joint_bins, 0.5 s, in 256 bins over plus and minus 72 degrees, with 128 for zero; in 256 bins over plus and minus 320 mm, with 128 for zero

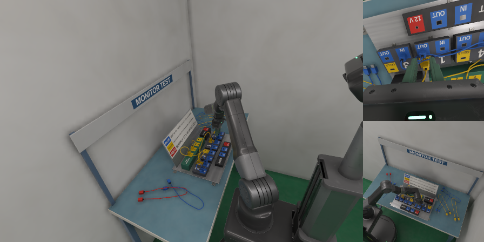R joints 52 51 69 2 57 -47, 383 -511 129, 6 -3 -100, 11 99 -2, 25. Torso joints 509. Base. Camera 67 501 920, 44 -73 -52, -89 -45 -13

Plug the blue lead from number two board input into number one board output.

128 135 126 128 125 121 57 128 128 128 128
